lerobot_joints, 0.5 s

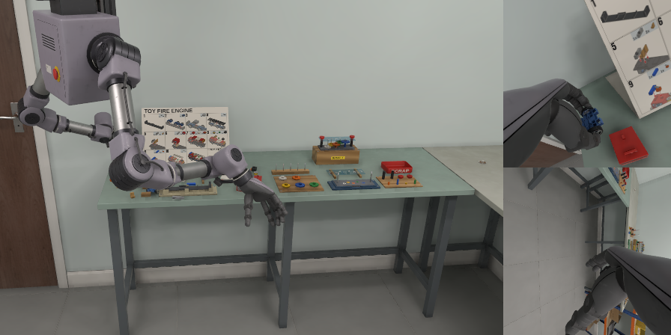R joints -26 41 110 0 -66 6, 321 -551 192, -23 -61 -76, 95 2 -30, 96, tips 15 -12 123, 26 105 124, 5 106 125, -16 106 122, -40 102 103. L joints -29 27 97 -15 -49 91, 304 492 88, 16 -8 -98, -46 -89 -1, 43, tips 15 -17 124, 23 -75 125, 5 -75 125, -11 -40 59, -27 -38 54. Torso joints 646. Base. Camera -517 -1574 934, 56 73 -39, 80 -61 2
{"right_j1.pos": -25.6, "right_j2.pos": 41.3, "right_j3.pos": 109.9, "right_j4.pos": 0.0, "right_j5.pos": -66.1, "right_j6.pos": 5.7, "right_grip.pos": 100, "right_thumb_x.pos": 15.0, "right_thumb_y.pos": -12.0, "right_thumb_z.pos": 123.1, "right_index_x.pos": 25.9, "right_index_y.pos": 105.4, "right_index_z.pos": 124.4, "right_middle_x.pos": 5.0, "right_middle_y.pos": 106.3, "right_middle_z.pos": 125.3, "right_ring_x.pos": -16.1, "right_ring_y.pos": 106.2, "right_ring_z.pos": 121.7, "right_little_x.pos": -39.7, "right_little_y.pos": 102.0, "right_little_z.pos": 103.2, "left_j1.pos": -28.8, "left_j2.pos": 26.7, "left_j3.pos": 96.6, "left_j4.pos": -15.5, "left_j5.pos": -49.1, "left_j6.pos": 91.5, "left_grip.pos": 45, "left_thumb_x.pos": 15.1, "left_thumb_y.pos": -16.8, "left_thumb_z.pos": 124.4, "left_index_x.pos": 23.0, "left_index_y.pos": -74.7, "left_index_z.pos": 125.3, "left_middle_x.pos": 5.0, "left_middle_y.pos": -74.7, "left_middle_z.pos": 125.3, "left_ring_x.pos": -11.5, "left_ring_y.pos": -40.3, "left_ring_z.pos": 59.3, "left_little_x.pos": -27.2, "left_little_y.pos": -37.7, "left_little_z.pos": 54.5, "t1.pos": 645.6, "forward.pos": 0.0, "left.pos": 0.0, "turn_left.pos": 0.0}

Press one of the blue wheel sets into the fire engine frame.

{"right_j1.pos": -25.6, "right_j2.pos": 41.3, "right_j3.pos": 109.9, "right_j4.pos": 0.1, "right_j5.pos": -66.0, "right_j6.pos": 5.8, "right_grip.pos": 100, "right_thumb_x.pos": 15.0, "right_thumb_y.pos": -12.0, "right_thumb_z.pos": 123.1, "right_index_x.pos": 25.9, "right_index_y.pos": 105.4, "right_index_z.pos": 124.4, "right_middle_x.pos": 5.0, "right_middle_y.pos": 106.3, "right_middle_z.pos": 125.3, "right_ring_x.pos": -16.1, "right_ring_y.pos": 106.2, "right_ring_z.pos": 121.8, "right_little_x.pos": -39.7, "right_little_y.pos": 102.0, "right_little_z.pos": 103.2, "left_j1.pos": -30.4, "left_j2.pos": 24.1, "left_j3.pos": 100.1, "left_j4.pos": -17.4, "left_j5.pos": -53.2, "left_j6.pos": 88.6, "left_grip.pos": 29, "left_thumb_x.pos": 16.8, "left_thumb_y.pos": -35.2, "left_thumb_z.pos": 121.3, "left_index_x.pos": 22.0, "left_index_y.pos": -65.3, "left_index_z.pos": 123.6, "left_middle_x.pos": 5.0, "left_middle_y.pos": -65.4, "left_middle_z.pos": 123.1, "left_ring_x.pos": -11.6, "left_ring_y.pos": -42.0, "left_ring_z.pos": 55.8, "left_little_x.pos": -27.3, "left_little_y.pos": -39.4, "left_little_z.pos": 51.3, "t1.pos": 645.6, "forward.pos": -0.1, "left.pos": 0.2, "turn_left.pos": 0.0}
